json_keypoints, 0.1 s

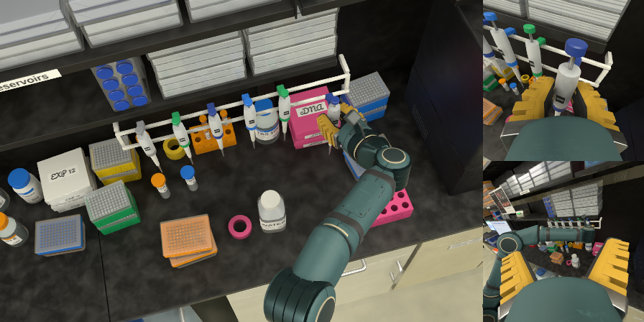R 241 -235 692, 85 52 -7, 52 -85 -8, 87. L 685 -121 486, 91 28 -30, 30 -96 0, 23. Camera 100 133 1526, 46 -3 -89, -24 -97 -9
{"right": {"points": [138.9, -298.1, 700.2, 213.3, -189.8, 696.4, 268.5, -281.0, 687.4]}, "left": {"points": [575.7, -154.3, 521.9, 691.4, -140.9, 486.0, 678.8, -100.2, 486.0]}}

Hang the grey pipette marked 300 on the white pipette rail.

{"right": {"points": [139.0, -298.0, 700.2, 213.4, -189.7, 696.4, 268.6, -280.9, 687.4]}, "left": {"points": [582.8, -152.1, 525.4, 695.7, -129.8, 489.7, 688.9, -107.4, 489.6]}}
